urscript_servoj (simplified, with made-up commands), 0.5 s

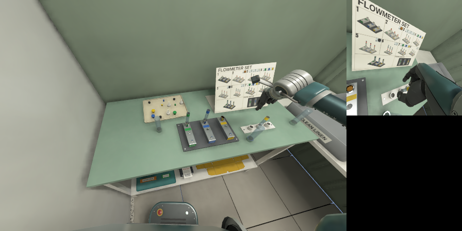R joints 86 77 -88 99 -123 69 -118, 560 -436 1051, 0 0 -100, 84 -54 0, 18, tips 15 24 124, 15 70 125, 7 44 74, -10 40 66, -22 39 59. Torso joints 761. Base. Camera 130 -4 1477, 64 1 -77, 2 -100 0
servoj([1.5082, 1.3356, -1.5331, 1.7285, -2.1501, 1.2042, -2.0667])
rq_move(208)
set_thumb([0.015, 0.024, 0.124])
set_index([0.015, 0.070, 0.125])
set_middle([0.007, 0.044, 0.074])
set_ring([-0.010, 0.040, 0.066])
set_little([-0.022, 0.039, 0.059])
set_torso([0.761])
set_base([0.000, 0.000, 0.0000])

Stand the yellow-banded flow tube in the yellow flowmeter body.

servoj([1.4289, 1.3899, -1.5324, 1.4995, -2.0672, 0.9909, -2.2933])
rq_move(209)
set_little([-0.021, 0.039, 0.059])
set_base([0.000, 0.000, -0.0002])
